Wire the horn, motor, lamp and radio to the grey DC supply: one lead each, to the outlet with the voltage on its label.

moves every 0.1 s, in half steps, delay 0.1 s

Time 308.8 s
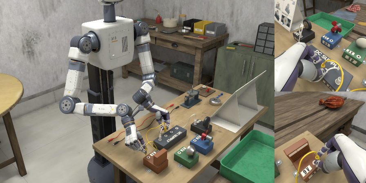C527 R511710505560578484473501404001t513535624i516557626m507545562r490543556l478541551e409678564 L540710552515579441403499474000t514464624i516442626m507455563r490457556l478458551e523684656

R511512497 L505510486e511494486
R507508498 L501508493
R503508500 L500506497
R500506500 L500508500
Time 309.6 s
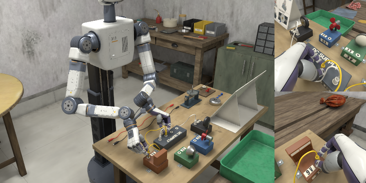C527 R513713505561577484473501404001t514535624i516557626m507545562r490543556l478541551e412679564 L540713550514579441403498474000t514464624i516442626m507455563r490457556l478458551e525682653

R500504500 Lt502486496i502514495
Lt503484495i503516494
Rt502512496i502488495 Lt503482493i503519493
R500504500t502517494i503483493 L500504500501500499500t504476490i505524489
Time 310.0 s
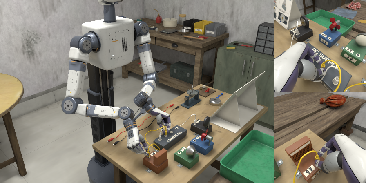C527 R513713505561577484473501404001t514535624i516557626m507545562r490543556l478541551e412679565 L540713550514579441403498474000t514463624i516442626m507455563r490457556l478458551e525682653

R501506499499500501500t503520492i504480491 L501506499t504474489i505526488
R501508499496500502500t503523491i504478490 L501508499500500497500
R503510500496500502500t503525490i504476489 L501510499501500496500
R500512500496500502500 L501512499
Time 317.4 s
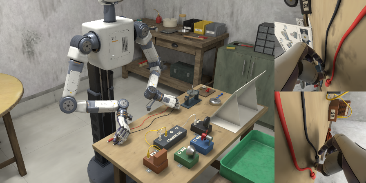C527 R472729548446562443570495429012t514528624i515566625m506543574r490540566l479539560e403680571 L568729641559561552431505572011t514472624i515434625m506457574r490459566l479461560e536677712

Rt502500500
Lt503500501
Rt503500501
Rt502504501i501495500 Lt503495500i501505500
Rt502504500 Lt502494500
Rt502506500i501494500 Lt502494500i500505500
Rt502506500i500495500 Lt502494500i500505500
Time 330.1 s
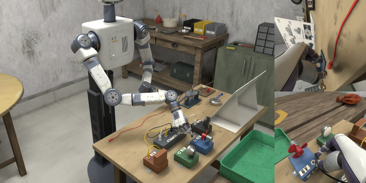C527 R573709538560579484474500403000t513536625i518557626m506545563r490543556l478542551e468670569 L559723647558561553429506571012t515472624i515435626m507456574r490460566l478461559e523678720

Rt503512496
hold
hold
hold
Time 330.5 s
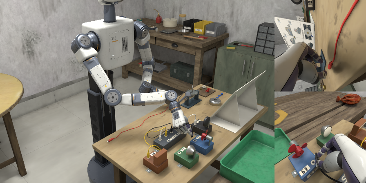C527 R573709538560579484474500403001t513535625i516557626m506545563r490543556l478542551e468670569 L559723647558561553429505571012t515472624i515435626m507456574r490460566l478461559e523678720

hold
hold
hold
hold
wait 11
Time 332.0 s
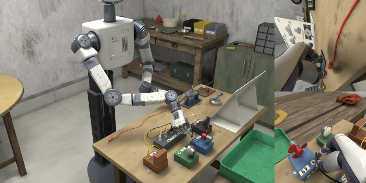C527 R573709538560579484474500403001t513535625i516557626m506545563r490543556l478542551e468670569 L559723647558561553429505571012t515472624i515435626m507456574r490460566l478461559e523678720

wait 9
R508504497
R517508494503500500500e520484494
R523510494504500501500e525478491
R520510494e522480491
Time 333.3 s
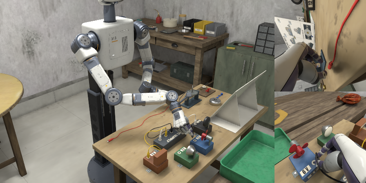C527 R575710538560579484474501404001t513535625i516557626m506545563r490543556l478542551e470668569 L559723647558561553429506571012t515472624i515435626m507456574r490460566l478461559e523678720

R513510495e517484494
R506508497501500501500e510488493
R503508500e505490491
R503506500e503492491
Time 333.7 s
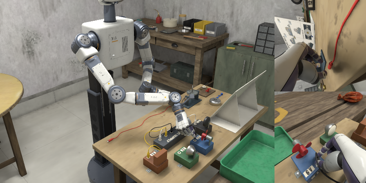C527 R578712537559580485474502404001t513535625i516557626m506545563r490543556l478542551e473665567 L559723647558561553429505571012t515472624i515435626m507456574r490460566l478461559e523678720

R501508499e503492491
R499510499e501494493
Re500496494
Rt503514496i502487495
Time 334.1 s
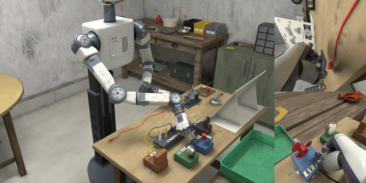C527 R578713537559580486474502404001t513535625i516557626m506545563r490543556l478542551e474663565 L559723647558561553429506571012t515472624i515435626m507456574r490460566l478461559e523678720

Rt503516495i503485494
Rt503518494i503483493
Rt503520493i503481493
R500504500t504526490i504476489
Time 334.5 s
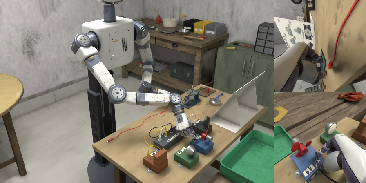C527 R578713537559580486474502403000t514535625i516556626m506545563r490543556l478542551e474663565 L559723648558561553429506571012t515472624i515435626m507456574r490460566l478461559e523678720

R501506499t504528489i505474488
R501508499i505474487e503492494
R500510497497500500500e505490491
R499512499496500502500e504490493
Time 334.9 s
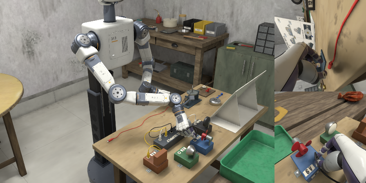C527 R578714537559580486474502403000t513536625i516556626m506545563r490543556l478542551e475663565 L559723648558561553429506571012t515472624i515435626m507456574r490460566l478461559e523678720

R499514499496500501500e506494497
R500516497496500501500e507494498
R500516497497500503500e507494498
R499518496496502504500e508492500
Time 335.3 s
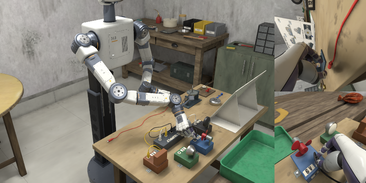C527 R578714537559579483474499403000t514536625i517555626m506545563r490543556l478542551e476661563 L559723648558561553429506571012t515472624i515435626m507456574r490460566l478461559e523678720

R499520496496502504500e507492501
R499522496494500503500e509494503
R499524496e507494501
R499526496497500503500e509494503
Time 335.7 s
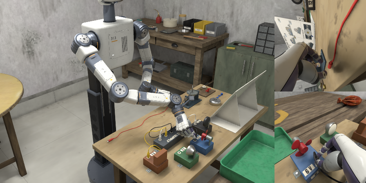C527 R578715537559579481474495404000t515535625i517555626m506545563r490543556l478542551e477659563 L559723648558561553429506571012t515472624i515435626m507456574r490460566l478461559e523678720

R498528496496502504500e511496505
R498528496e510498507
R500526494
hold
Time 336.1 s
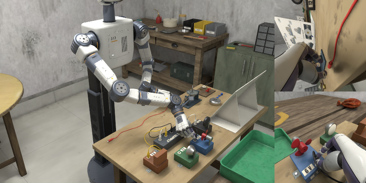C527 R578715537558578478474492404000t516535625i517555625m506545563r490543556l478542551e478658562 L559723648558561553429506571012t515472624i515435626m507456574r490460566l478461559e523678720

hold
R500520494503504503500t502526490i504478490m500500501r500500501l500499500
R503514494507508501500t500514495i501489495m500500502r500499502l501498503e511492505
R506504497510514498500t499501498i500503499m500499506r500498505l501498506e517484502
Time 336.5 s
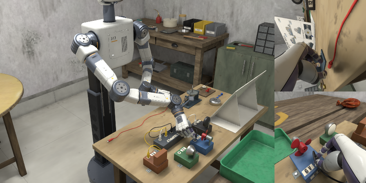C527 R578715537558578478473493404000t516535625i516555625m506545563r490543556l478542551e478657562 L559723648558561553429506571012t515472624i515435626m507456574r490460566l478461559e523678720

R507494498511516497500t499496499i499507500m500499510r500498508l501498507
R507492498508512497500t499496500i499507501
Rt500496501i499506501m500500505r500499505
Ri500502500r500500502l500500501
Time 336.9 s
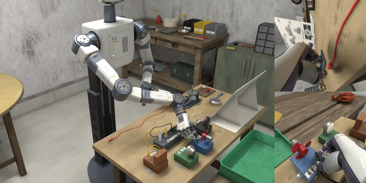C527 R579714537558579478464500407006t515532624i515562626m506544573r490541564l479539559e481655562 L560723647558561553429505571012t515472624i515435626m507456574r490460566l478461559e523678720

Rt500499500r500500501l500500501
Rt500501500i500499500
Rt500505500i500497500
Rt500506500i500495500
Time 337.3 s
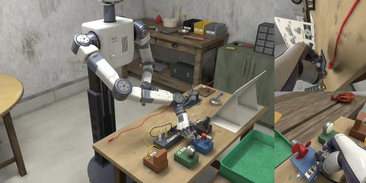C527 R579714537558579478464500407007t515531625i516563626m506544574r490540566l479539560e481655563 L559723647558561553429505571012t515472624i515435626m507456574r490460566l478461559e523678720

R499500501t500506500i500494500
Rt500500499i500495500
Rt501506498i501495498
Rt502517495i503485495m500500498r500500498l500500498
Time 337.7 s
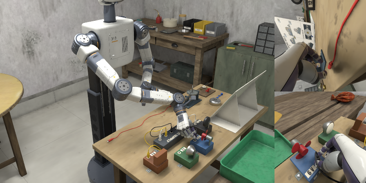C527 R578714537558579478464500407002t515534625i516558626m506544574r490540566l479539560e481655562 L559723648558561553429506571012t515472624i515435626m507456574r490460566l478461559e523678720

Rt502526491i504478490m500500497r500500497l501500497
Rt503528489i505474488m500500497
Rm500500497r500500497l501501497
R499502499m500500497r500500497
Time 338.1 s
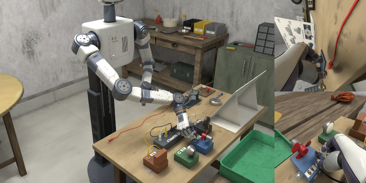C527 R579714537558579478464500407000t515537625i516557626m506544571r490540563l479539557e481655563 L559723648558561553429506571012t515472624i515435626m507456574r490460566l478461559e523678720

R499504499m500500497l500500498
R499506499m500500497r500500497l500500498
R497508500
R497510500m500500497r500501497l500501498
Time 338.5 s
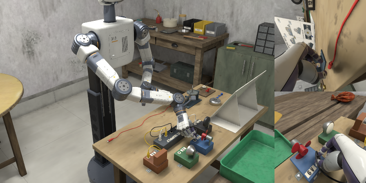C527 R579714537558578478464500407000t515537625i516557626m506544567r490540559l479540554e481655562 L559723648558561553429506571012t515472624i515435626m507456574r490460566l478461559e523678720

R499512499
R499512499m500500497l500501498
Rr499501499
hold
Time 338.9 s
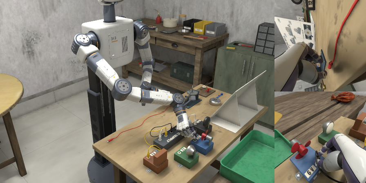C527 R578714537558578478464500407000t516537625i516557626m506544564r490541557l478541552e481655563 L559723648558561553429506571012t515472624i515435626m507456574r490460566l478461559e523678720

hold
R499514499497500503500m500501499r500501499l500501500
R500516500496500504500
R499518501494500506500
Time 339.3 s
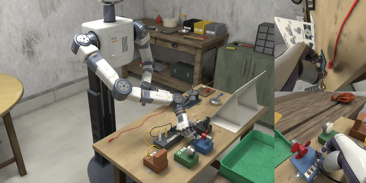C527 R578715537558578477465498407000t517537625i516557626m506545563r490542556l478542551e481655563 L559723648558561553429506571012t515472624i515435626m507456574r490460566l478461559e523678720

R499518501496500504500
R499520501494500503500
R499522501496502504500
R499524501496502504500
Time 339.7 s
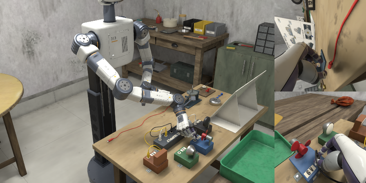C527 R578715537557578473465494407000t518537625i516557626m506545563r490543556l478542551e482655565 L559723648558561553429506571012t515472624i515435626m507456574r490460566l478461559e523678720

R500520500497500503500
R499518499
R500518497500500503500
hold
